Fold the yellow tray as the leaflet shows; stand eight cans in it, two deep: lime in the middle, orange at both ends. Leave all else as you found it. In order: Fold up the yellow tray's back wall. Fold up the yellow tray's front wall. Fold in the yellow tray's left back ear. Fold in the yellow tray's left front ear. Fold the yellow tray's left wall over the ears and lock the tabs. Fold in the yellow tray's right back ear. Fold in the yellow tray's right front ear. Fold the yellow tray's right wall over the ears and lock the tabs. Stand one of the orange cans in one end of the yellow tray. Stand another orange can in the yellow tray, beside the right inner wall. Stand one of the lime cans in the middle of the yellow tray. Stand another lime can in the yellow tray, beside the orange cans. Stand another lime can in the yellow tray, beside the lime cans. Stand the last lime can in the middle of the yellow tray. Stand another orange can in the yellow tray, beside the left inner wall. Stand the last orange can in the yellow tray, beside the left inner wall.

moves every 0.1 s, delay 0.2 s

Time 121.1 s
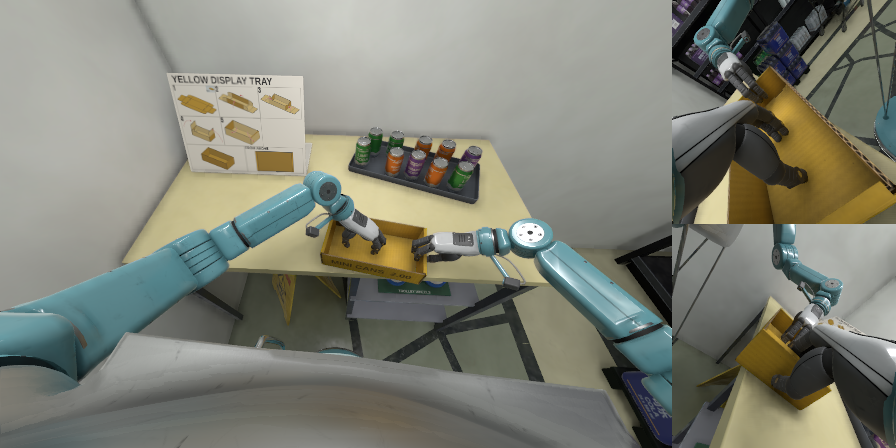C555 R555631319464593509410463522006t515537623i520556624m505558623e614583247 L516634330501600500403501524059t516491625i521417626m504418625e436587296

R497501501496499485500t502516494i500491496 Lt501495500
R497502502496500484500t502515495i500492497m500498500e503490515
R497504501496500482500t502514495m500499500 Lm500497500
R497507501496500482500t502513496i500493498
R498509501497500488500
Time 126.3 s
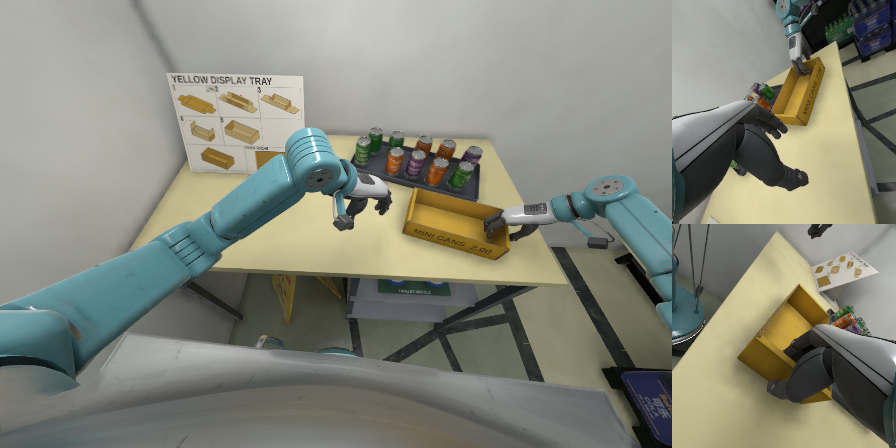C555 R613631336500600500408500538026t515526625i521567626m504567625e617569264 L516598329502600501415502448067t515494625i521412625m505412625e433585298

R497465504500497500500e507485502
R489471505500497500500e505488503
R483482506
R485497506
R492508504
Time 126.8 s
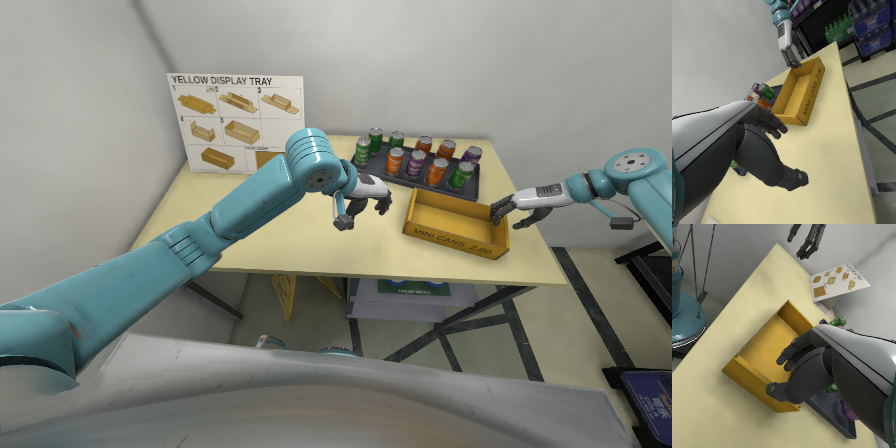C555 R610616338501600500406500534032t515524625i521570626m504570625e620564265 L516598329502600501415502448067t515494625i521412625m505412625e433585298

R497513501
R499514500
R500514500
R501518499
R501519499
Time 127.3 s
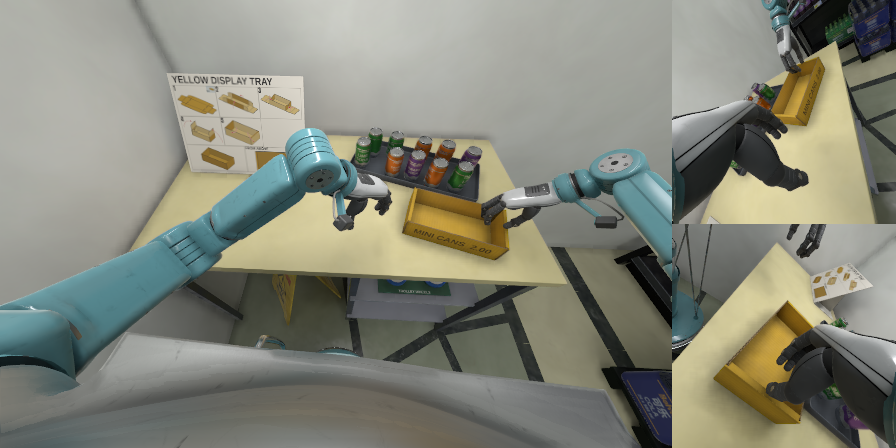C555 R607619340500600501406500534031t516524624i521570626m504570625e618565266 L516598329502600501415502448067t515494625i521412625m505412625e433585299

R501516498t499499500
R500505498
R500493499t498498501
R499484500
R499478500t500496501i500503500m500503500
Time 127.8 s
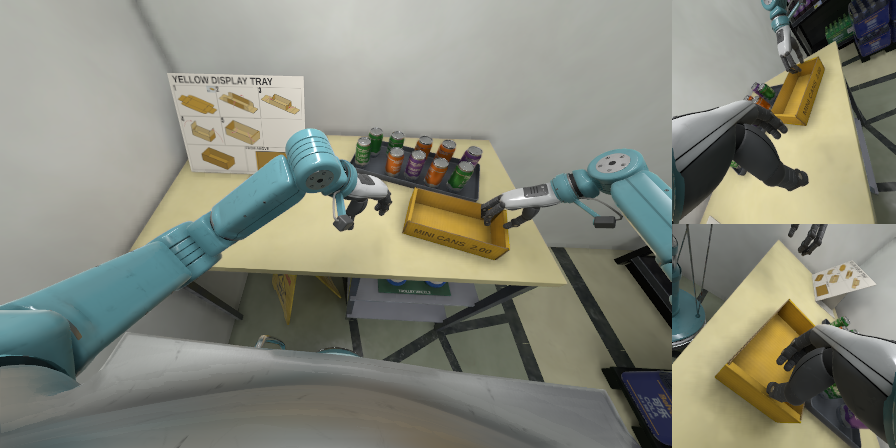C555 R607619340502600500406502534031t515524624i521570626m504570625e618565266 L516599329502600501415502448067t515494625i521412625m505412625e433585298

R500475499500500501500t500492500i500509500m500509500
R501472500t501487500i500514500m500514500
R500475500t500486500i500515500m500515500
R500482500m500510500
R500490500
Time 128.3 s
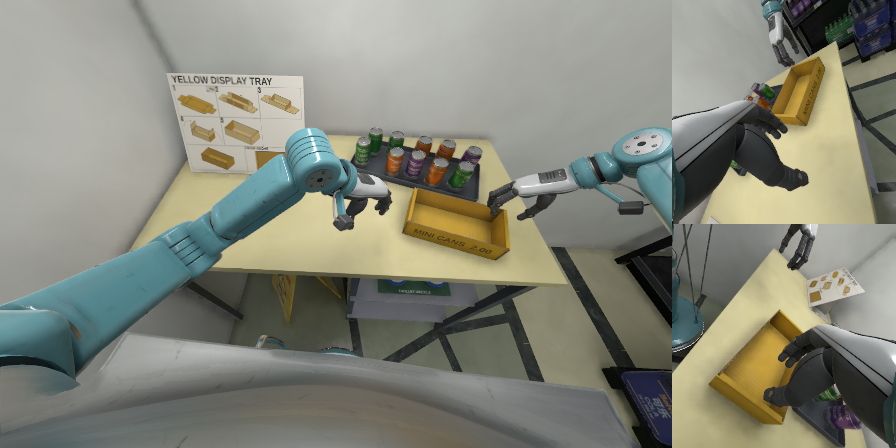C555 R607607340500600500406500534052t515514625i521581626m504581625e620562265 L516598329502600501415502448067t515494625i521412625m505412625e433585298

hold
hold
hold
B500500499
B503496492
B508489479
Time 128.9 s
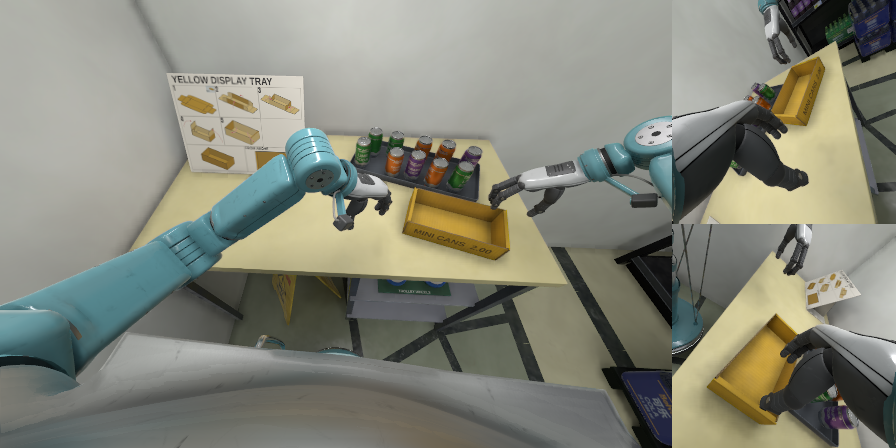C555 R607603340500600500406500534067t515506625i521588626m504588625e621560265 L516598329502600501415502448067t515494625i521412625m505412625e433585298

B514481464
B519473451
B522468441
B524464433
B525462429
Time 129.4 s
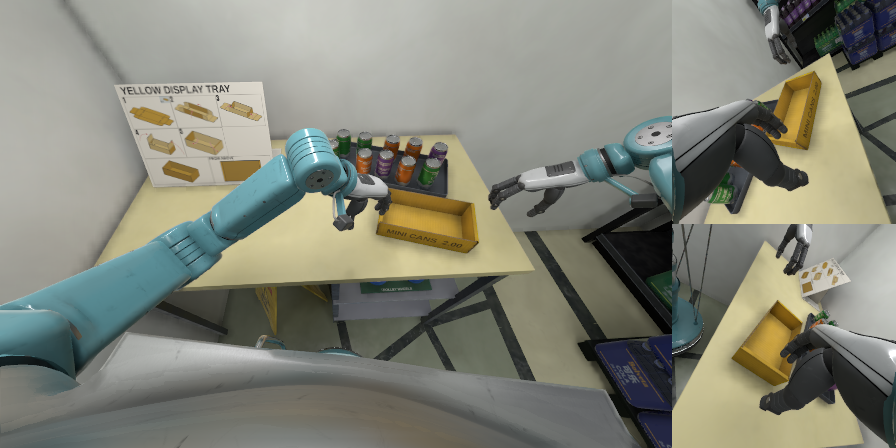C555 R607603339500600500406500534067t515506625i521588626m504588625e618560267 L516598329502600501415502448067t515494625i521412625m505412625e430585295

B525462429
B524463433
B522467439
B519473448
B515479460
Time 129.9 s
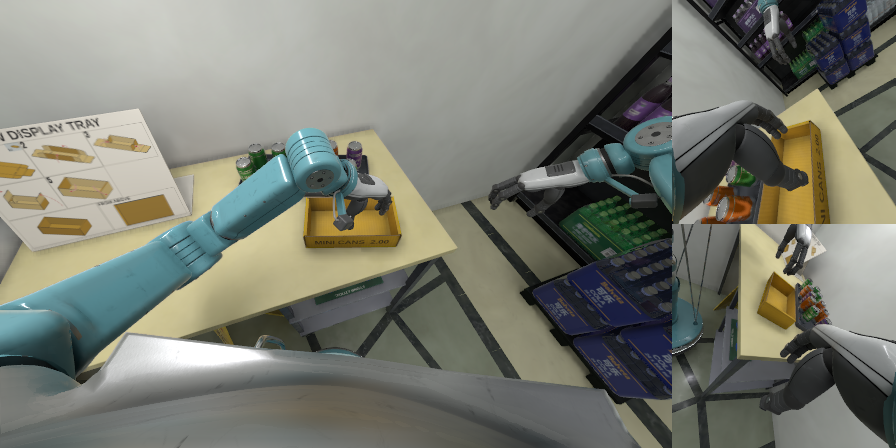C555 R607604339500600500406500534067t515506625i521588626m504588625e618560267 L516598329502600501415502448067t515494625i521412625m505412625e429585295

B510487474
B504495489
hold
hold
hold
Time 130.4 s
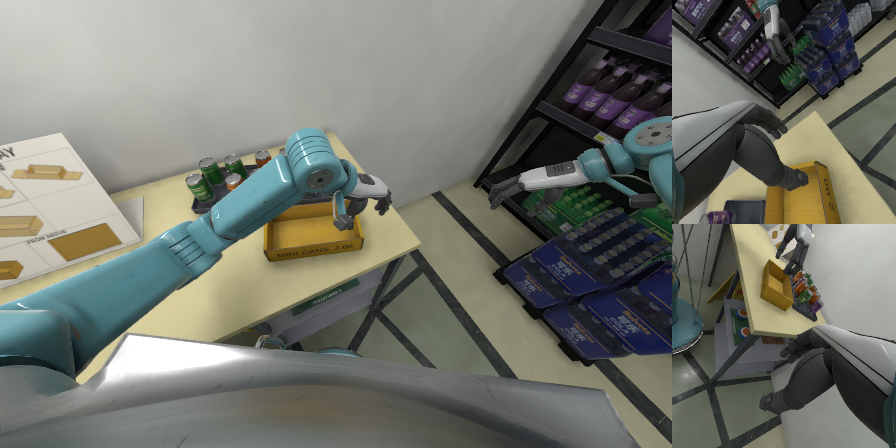C555 R606604339500600500406500534067t515506625i521588626m504588625e620560265 L516598329501600501415502448067t515494625i521412625m505412625e433585298

hold
hold
hold
L491500507500498500500t500501500
L481501517500495500500
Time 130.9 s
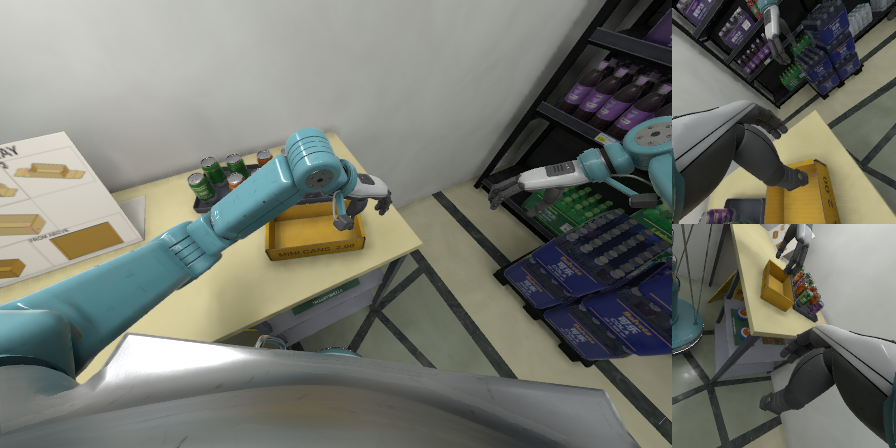C555 R607603340500600500406500534067t515506625i521588626m504588625e621560265 L516598329502600501415502448067t515494625i521412625m505412625e433585298

L470501526500492500500
L464501532500491500500
L460502535499490501500
L459502536499489501500
L459501536500489500500
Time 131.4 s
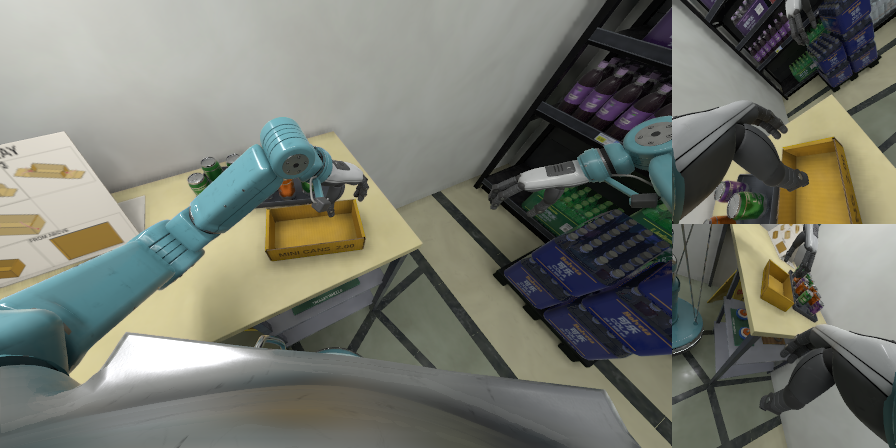C555 R607603340500600500406500534067t515506625i521588626m504588625e621560265 L503599340502600501421502438068t515495625i521412625m505412625e426583298

L459501536500490500500
L459502536500490501500
L460502536500489501500
L460501536500489500500
L460501535500489500500
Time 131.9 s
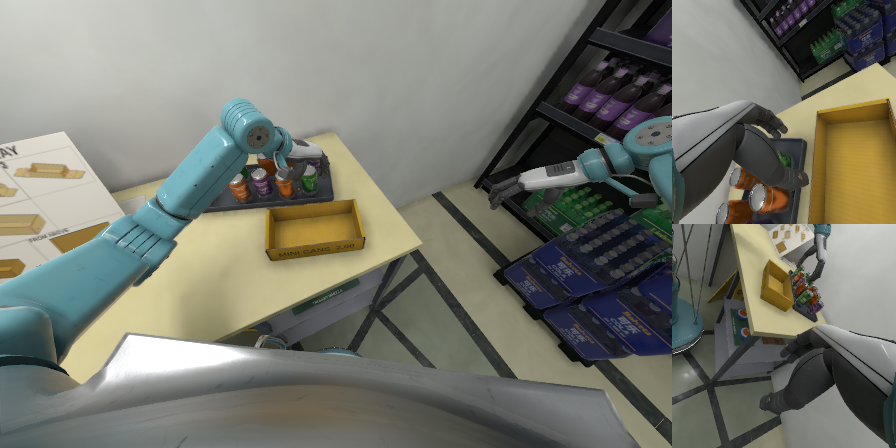C555 R607603340500600500406500534067t515506625i521588626m504588625e621560265 L481600359501600500434500424068t515495625i521412625m505412625e415580298

L460505535500489501500
L463509532500489501500
L474514523501493501500
L486518512
L495513504
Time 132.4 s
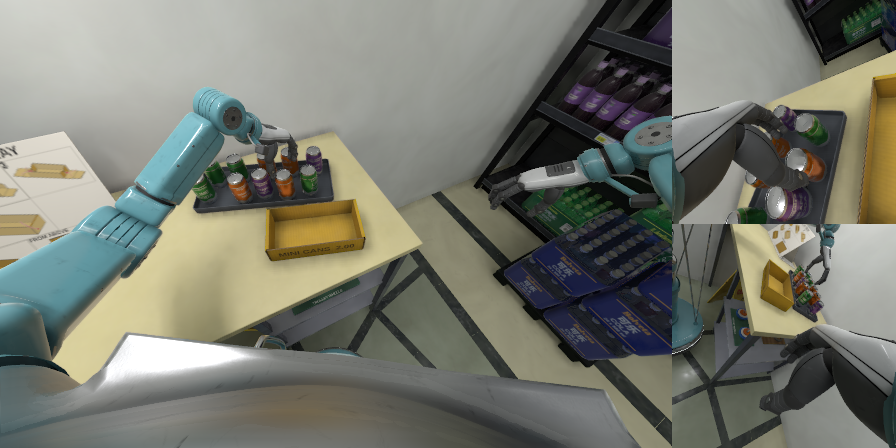C555 R607603340500600500406500534067t515506625i521588626m504588625e621560265 L461602377500600499450499413068t515495625i521412625m505412625e411575299

L499505501
hold
hold
L502509500
L503518500t500498500i500504500m499503500
L502522500t500492500i500509500m499508500
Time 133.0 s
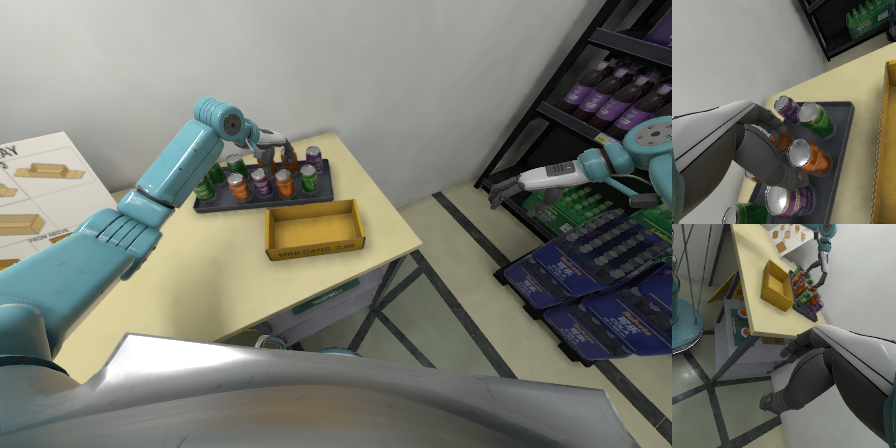C555 R607603340500600500406500534067t515506625i521588626m504588625e621560265 L458607379500600500451500413068t515495625i521412625m505412625e411576298

L501520500t500489500i500513500m500512500
L501513500t500489500i500512500m500512500
Lt500490500i500511500m500512500
Lt501497500i500502500m500499500
Lt502485498i499508499m500501499
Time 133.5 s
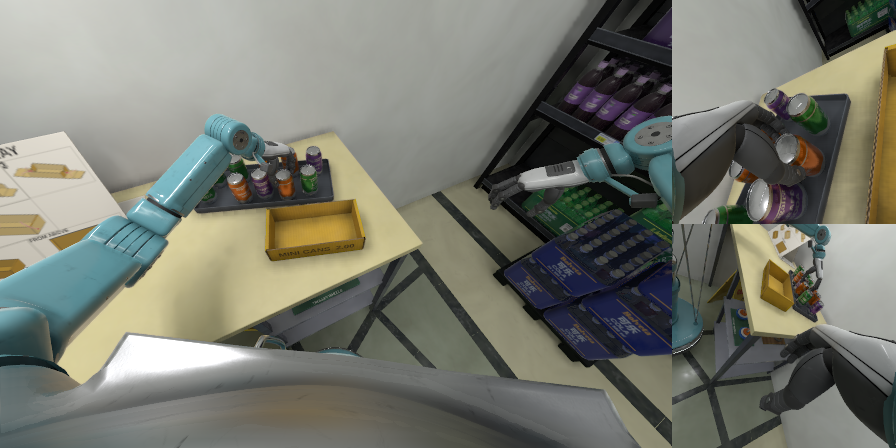C555 R607603340500600500406500534067t515506625i521588626m504588625e621560266 L459616379500600500451500413049t515487625i521423625m504423625e412579297

Lt502473495i499515497m500504498
Lt502472494i499518496m500507498
Lt502470493i499522495m500511498
L499496500t503470493
L499485500
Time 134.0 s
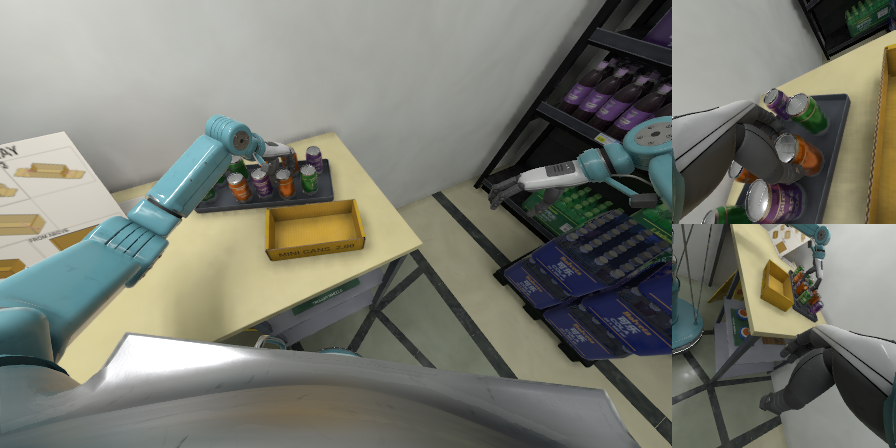C555 R607603340500600500406500534067t515506625i521588626m504588625e621560266 L459616379500600500451500413046t515484624i521423626m504424625e412579297

L500470501500499499500
L501456500
L501449500500498500500
L500447500
L505453495500498500500
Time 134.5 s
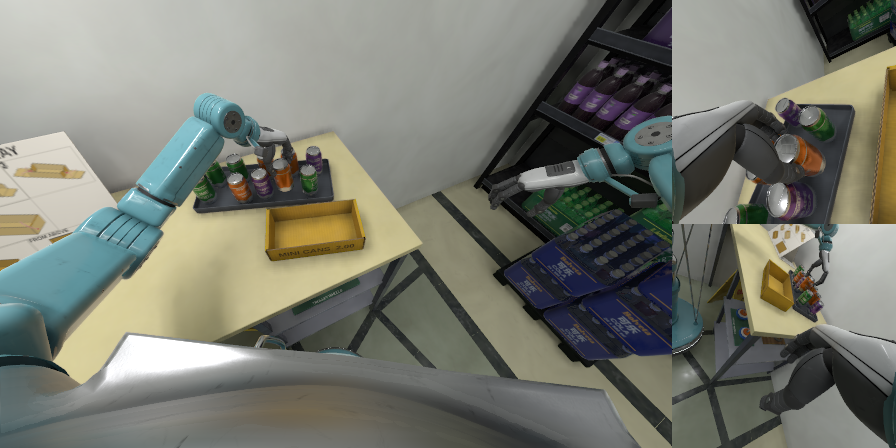C555 R607603340500600500406500534067t515506625i521588626m504588625e621560265 L459602379500600500452500412045t515485625i521424626m503425625e411576299

L516463486500497500500
L527479477500497500500
L534495470500497500500
L537506467
L538509466500498500500
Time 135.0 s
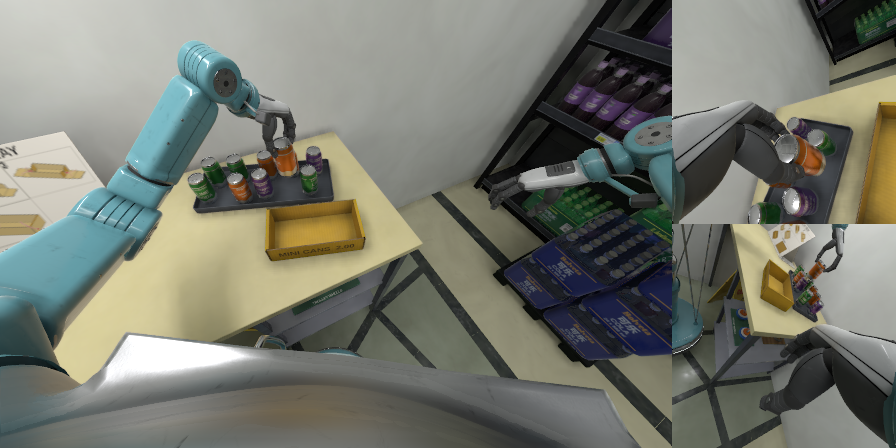C555 R607603340500600500406500534067t515506625i521588626m504588625e621560265 L467584372500600500456500410045t515485625i521424626m503425625e413570304

L538509466499498500500
L538509466499498500500
L538509467500498500500
L537510466500498500500
L537509466499498500500
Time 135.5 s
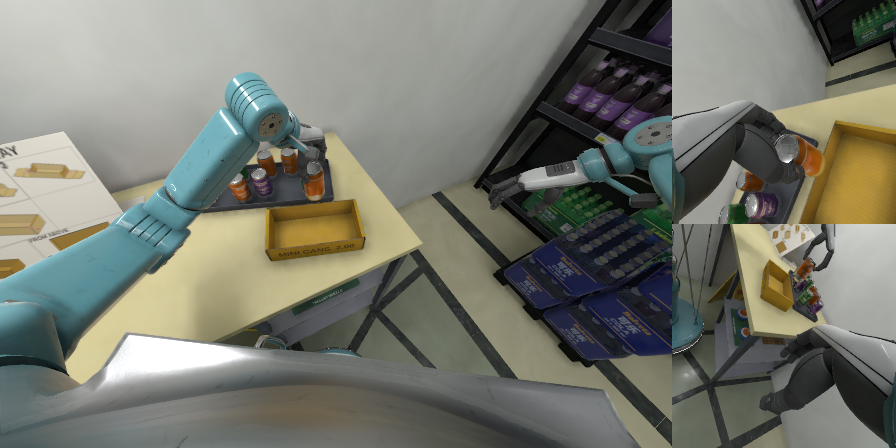C555 R607603340500600500406500534067t515506625i521588626m504588625e621560265 L487589354500600500460500408045t515485625i521424626m503425625e421577302

L537509467499498500500
L531510472e520505498
L522512481500499500500e507500501
L511510490e500497503
L504505496
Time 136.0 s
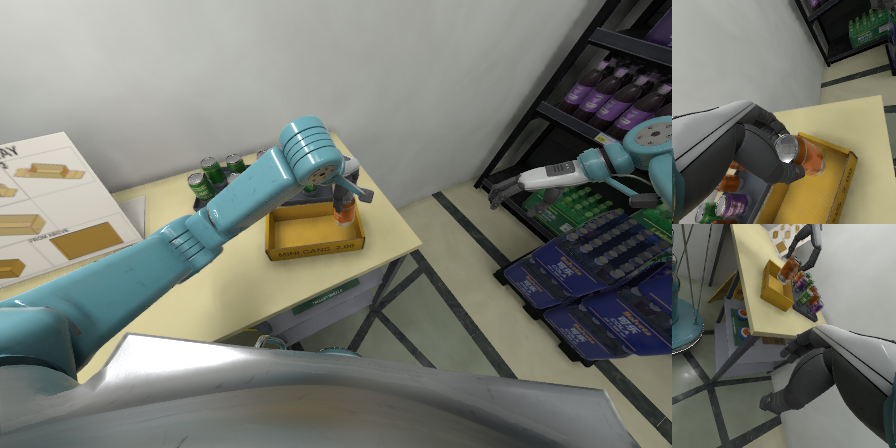C555 R607604340500600500406500534067t515506625i521588626m504588625e621560266 L505595338500600500463500407045t515485625i521424626m503425625e434583300

hold
hold
L500509500
L500519500
L499529500
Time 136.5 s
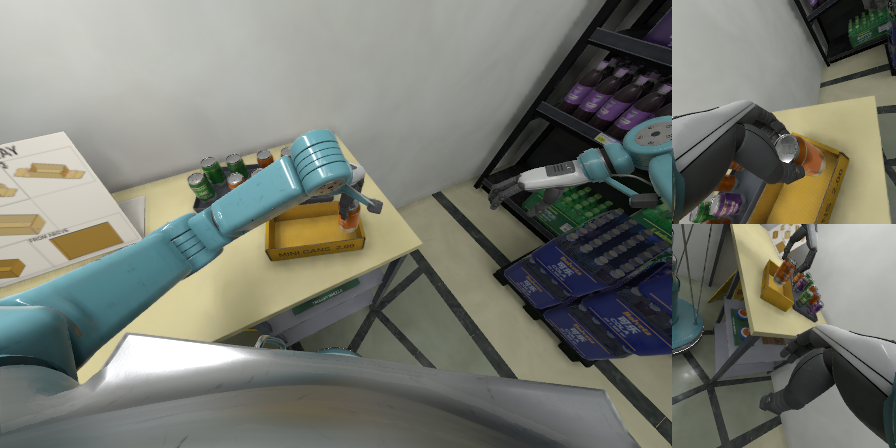C555 R607603340500600500406500534067t515506625i521588626m504588625e621560265 L507597337500600500463500407045t515485625i521424626m503425625e434582301

L500533500
L500530500
L500524500
L500517500
L500513500t502476495i500516497m501507498
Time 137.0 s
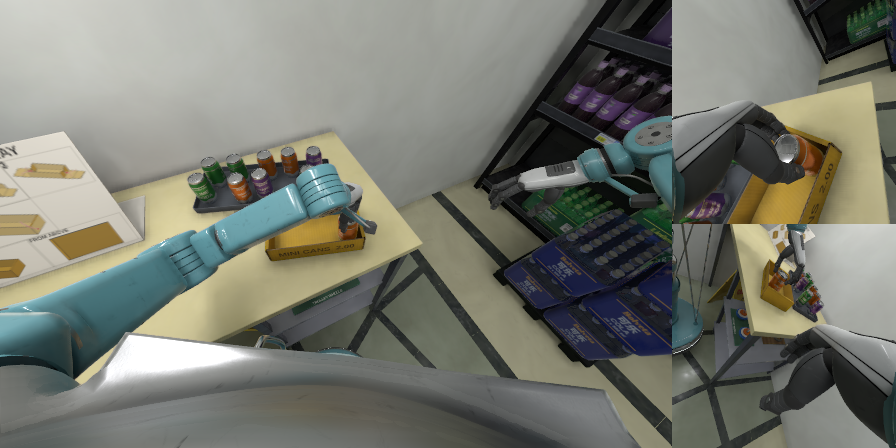C555 R607603339500600500406500534067t515506625i521588626m504588625e621560265 L507612337500600500463500407045t515485625i521424626m503425625e431587295

Lt500492499i500505499m500502499
Lt500501500i500499500m500499500
L499501500t500501500m500499500
L499500500t500502500i500498500m500498500
Lt500502500i500498500m500498500
Lt500504500i500495500m500494500
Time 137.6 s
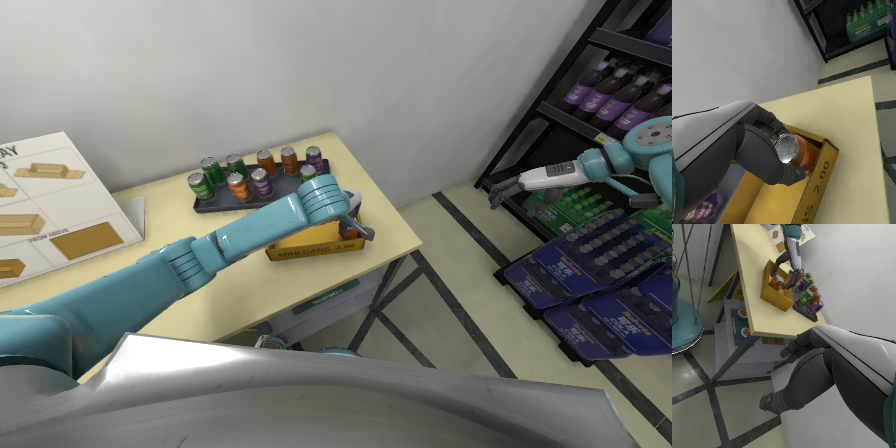C555 R607603340500600500406500534067t515506625i521588626m504588625e621560265 L507616337500600500463500407049t515488625i521423626m503424625e430589293

Lt500505500i500493500m500493500
Lt500503500i500495500m501494500
Lt501500500
L500494500
L500484500
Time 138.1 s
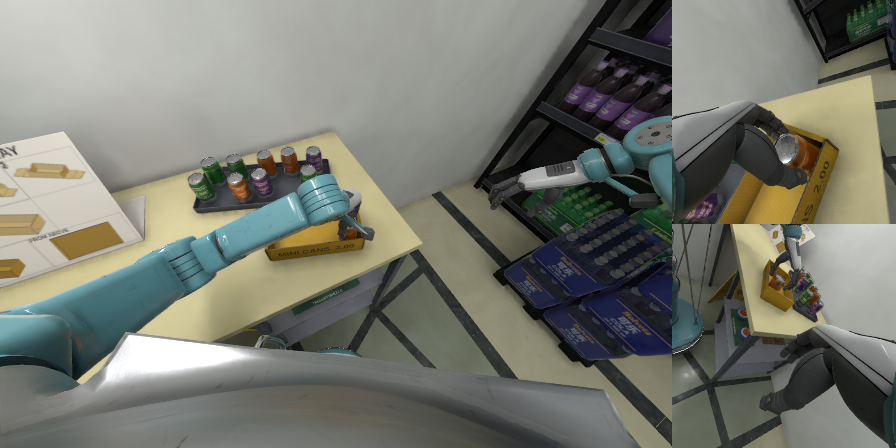C555 R607603340500600500406500534067t515506625i521588626m504588625e621560265 L507616337500600500463500407061t515492625i521416626m504416625e430589294

L498472501t500503500i500496500m500496500e501489511
L494463503e499485515
L482466509
L467479515
L457491520500501500500
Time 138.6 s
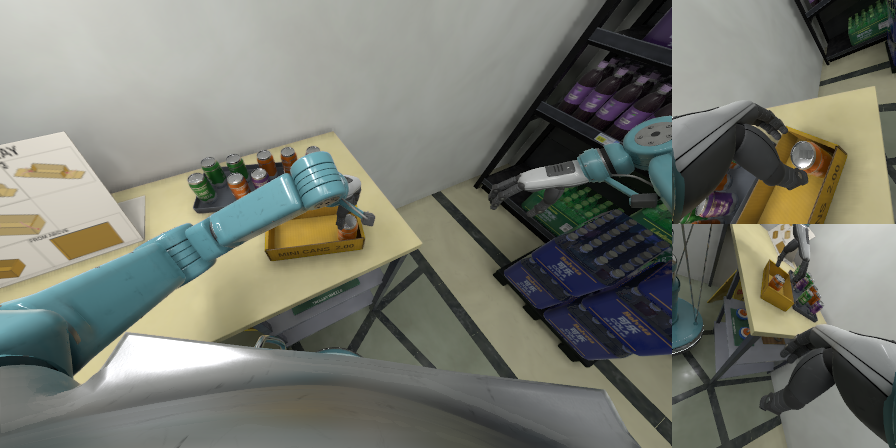C555 R607604340500600500406500534067t515506625i521588626m504588625e621560266 L505603338500600500463500407066t515493625i521412626m504413625e431585298

L453498521
L453500522
L453500522500501500500
L453501522
L452501522
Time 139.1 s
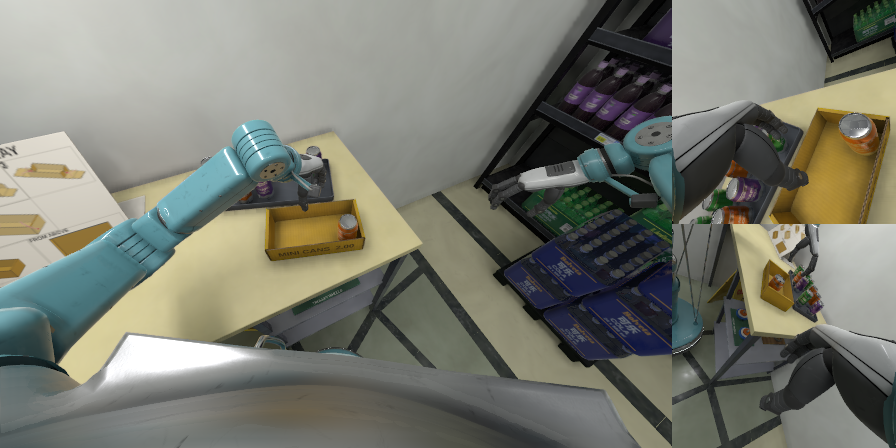C555 R607603340500600500406500534067t515506625i521588626m504588625e621560265 L482600348500600500462500407067t515494625i521412626m504412625e414580296

L453501522
L453500522500501500500
L453500522
L453501522
L453501522500501500500
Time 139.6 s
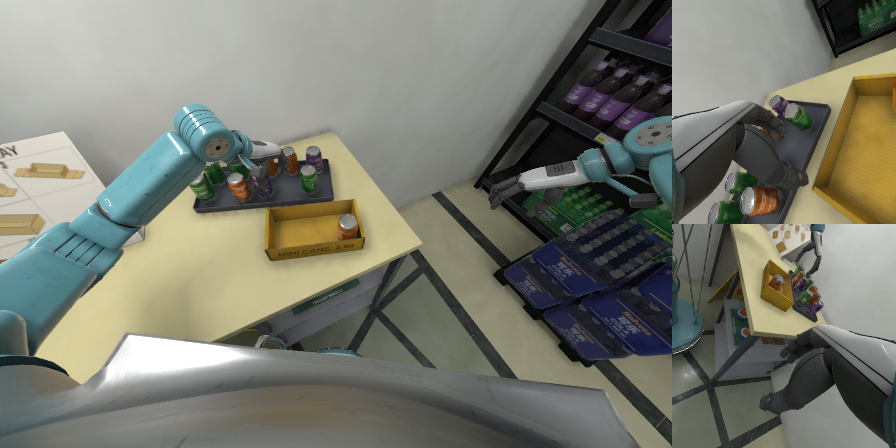C555 R607603340500600500406500534067t515506625i521588626m504588625e621560265 L457600360500600500461500408067t515494625i521412626m504412625e398575291

L453501522
L453502521
L455506520501501501500
L464511517
L478516510
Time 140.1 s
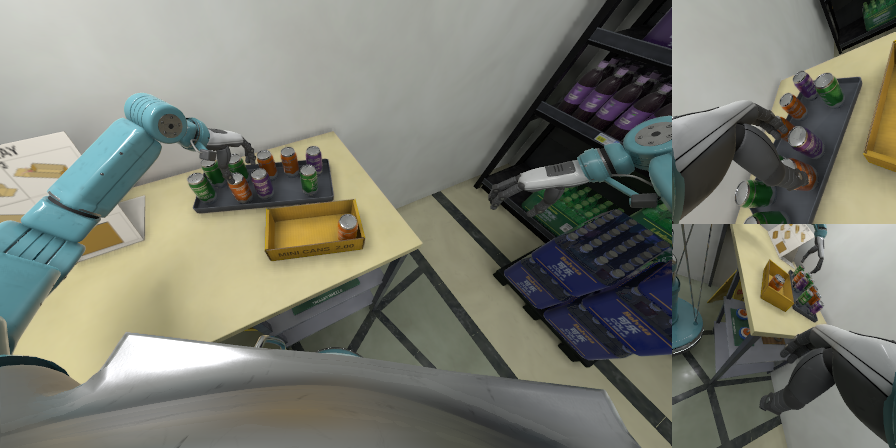C555 R607603340500600500406500534067t515506625i521588626m504588625e621560265 L432601371500600499459500409067t515494625i521412626m504412625e390569287

L490515504
L497508501
L500502501
hold
hold
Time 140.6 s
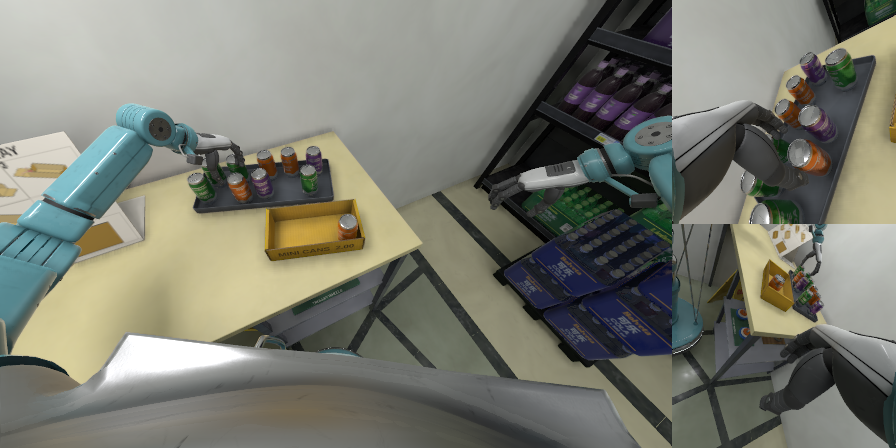C555 R607603340500600500406500534067t515506625i521588626m504588625e621560265 L424607375500600500459500409067t515494625i521412626m504412625e389569287

L502509500
L503518500t500498500i500502500m500503500
L502523500t500493500i500507500m500508500
L500521500t500489500i500511500m500512500
L500513500t500489500i500511500m500512500e500501499
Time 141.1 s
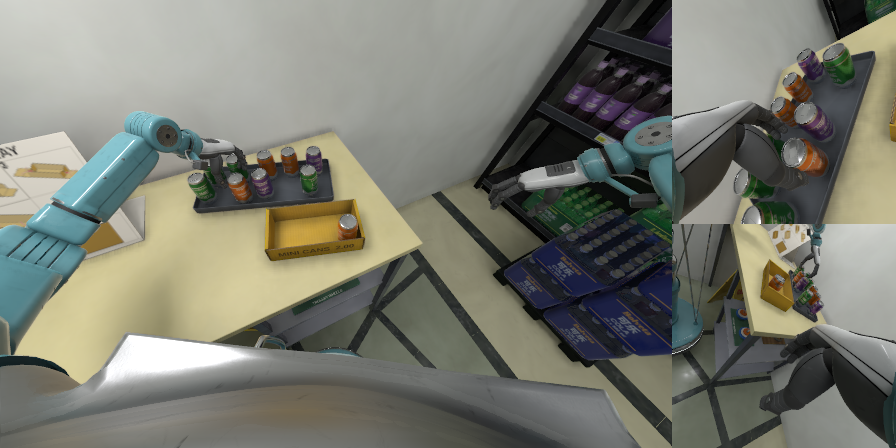C555 R607603340500600500406500534067t515506625i521588626m504588625e621560265 L425611375500600500459500409066t515493625i521413626m504413625e390570286

Lt500490500i500512500m500512500
Lt500498499i500502499m500500499
Lt501486498i500508499m500502499
Lt502474495i499513497m500505498
Lt502472494i499516497m500508498
Lt502470493i499521496m500511498
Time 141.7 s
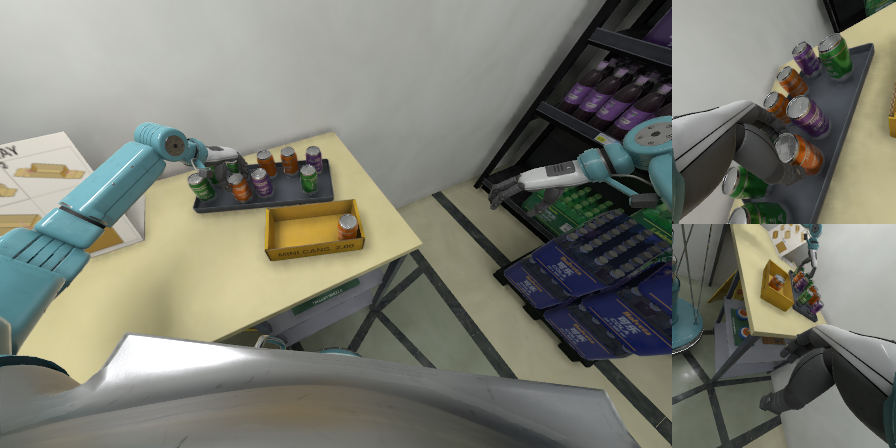C555 R607603340500600500406500534067t515506625i521588626m504588625e621560265 L425616375500600500459500409048t515486624i521423625m504424625e390572286

L500493500i499521495m501512497
L500482500
L500467501
L500453501
L500446500500501499500
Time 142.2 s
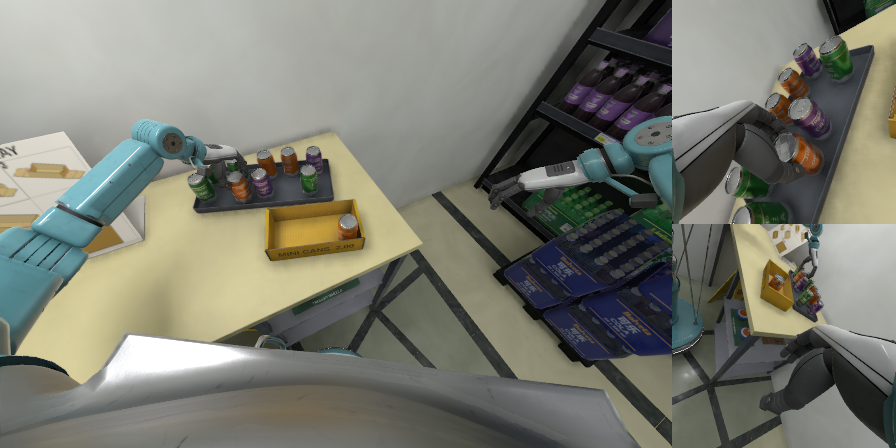C555 R607603339500600500406500534067t515506625i521588626m504588625e621560265 L425613375499600500459500409045t515484625i521423625m504425625e390571286

L501444499
L511453497500502500500
L528468493
L543486488499502500500
L550498486
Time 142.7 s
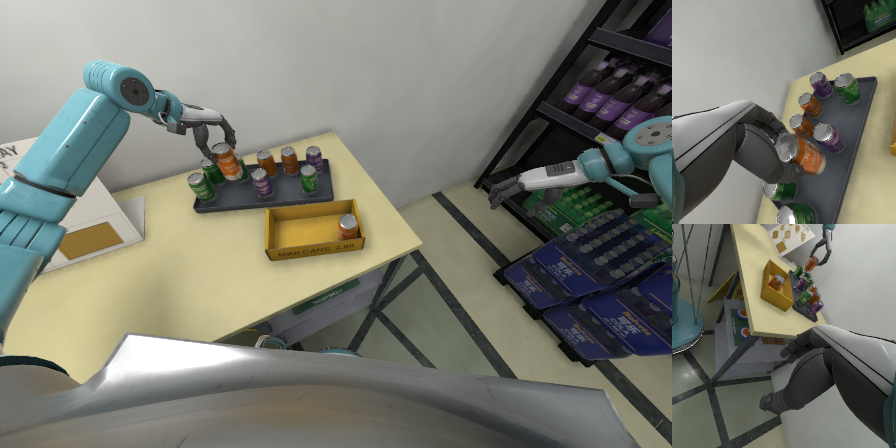C555 R607603340500600500406500534067t515506625i521588626m504588625e621560265 L426588374500600501457501410045t515484625i521424625m504425625e388562291

L552506485500502500500
L552508485
L553508485
L553507486500501500500
L553507486500502500500
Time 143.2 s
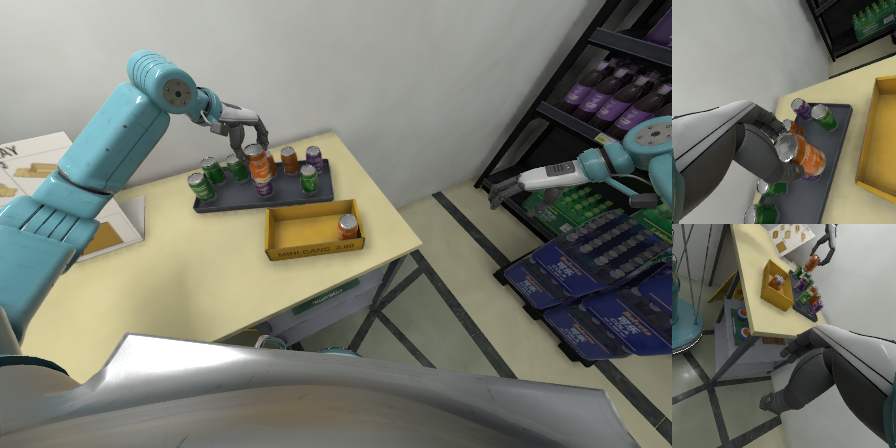C555 R607603339500600500406500534067t515506625i521588626m504588625e621560265 L451586368500600500455500411045t515484625i521424625m504425625e396566296

L552507485500502499500
L552507485
L552507485500501500500
L552507485500502500500
L552507486
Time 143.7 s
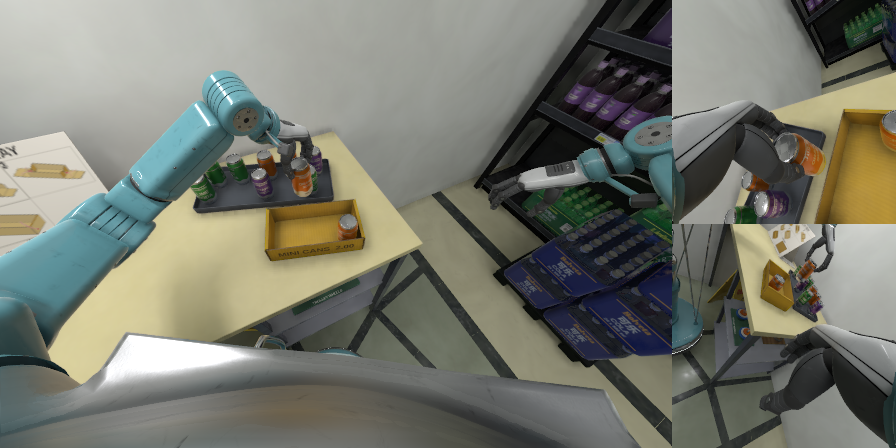C555 R607603340500600500406500534067t515506625i521588626m504588625e621560265 L479590360500600500453500412045t515484625i521424625m504425625e411571302

L544509488e531503506
L531511491500501500500
L517510495
hold
L501501499
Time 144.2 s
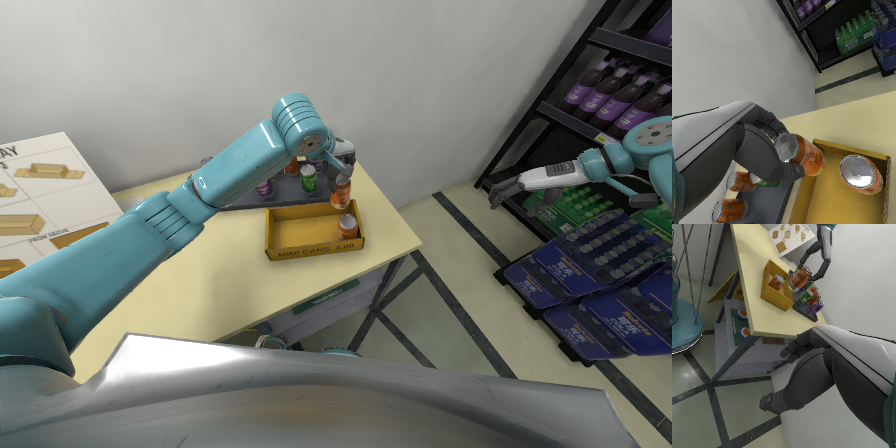C555 R607604340500600500406500534067t515506625i521588626m504588625e621560265 L502595354500600500451500413045t515484625i521424625m504425625e428574306

hold
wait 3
L499499500
hold
hold
hold
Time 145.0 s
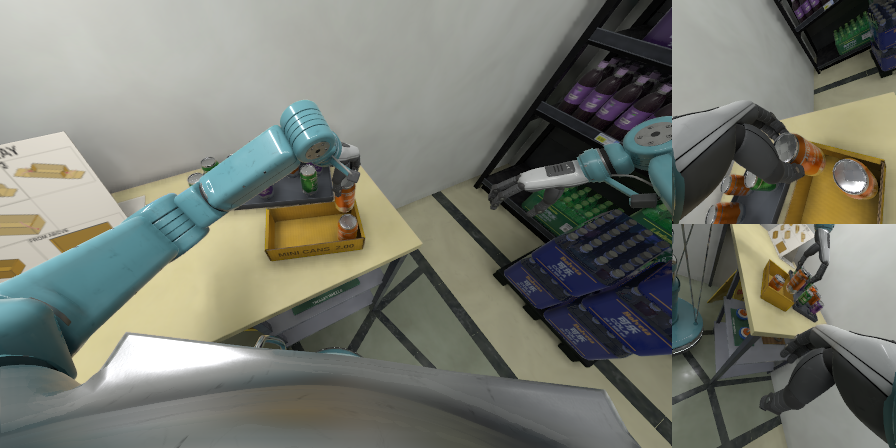C555 R607604340500600500406500534067t515506625i521588626m504588625e621560265 L504597353500600500451500413045t515484625i521424625m504425625e429575305

L500508500
L500519500
L499529500
L499533500
L500530500
L500524499
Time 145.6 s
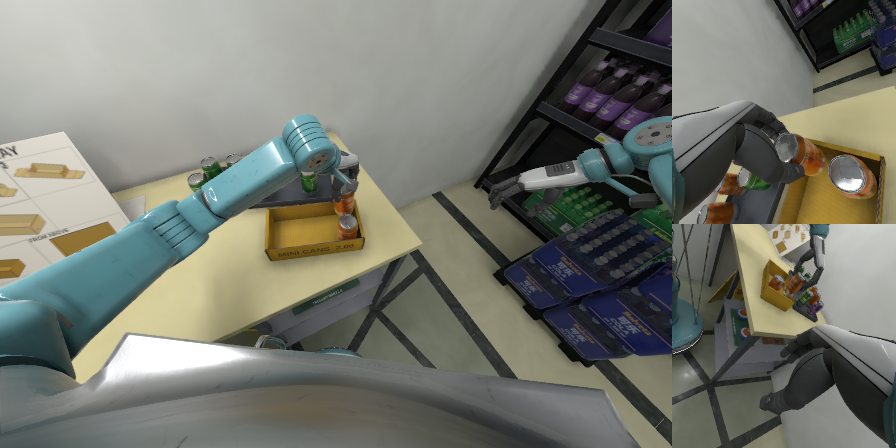C555 R607604340500600500406500534067t515506625i521588626m504588625e621560265 L504604353500600500451500413045t515484625i521424625m504425625e428578303

L500517500
L500514500t502477495i500515497m500508498
Lt501492499i500505499m500503499
Lt500501500i500499500m500499500
L500499500t500501500
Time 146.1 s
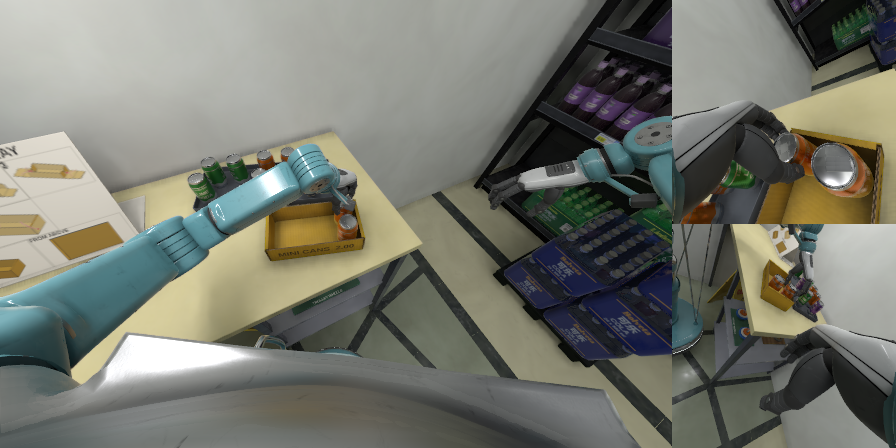C555 R607603340500600500406500534067t515506625i521588626m504588625e621560265 L504616353500600500451500413045t515484625i521424625m504425625e428582299

L500498500t500501500i500498500m500498500
Lt500502500i500498500m500498500
Lt500505500i500494500m500494500
Lt500506500i500494500m500493500
Lt500503500i500496500
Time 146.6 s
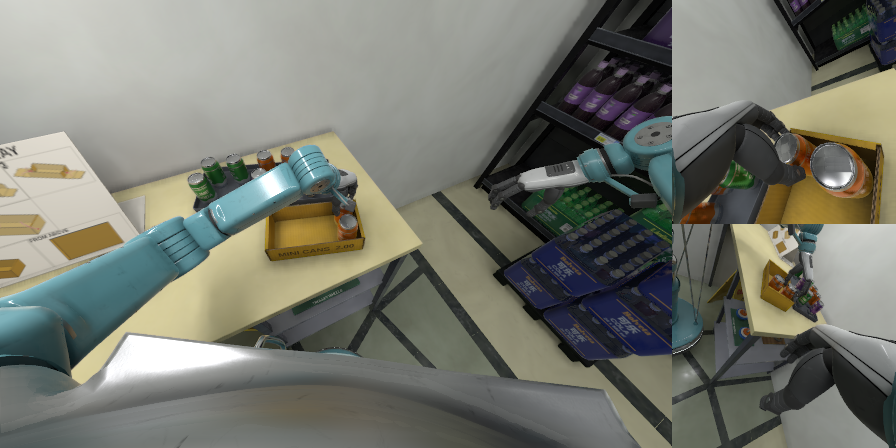C555 R607604340500600500406500534067t515506625i521588626m504588625e621560265 L504616353500600500451500413052t515488625i521420625m504422625e428582299

hold
L500494500
L500483500t500499500
L496471501t500503500i500496500m500496500
L491462504500499500500
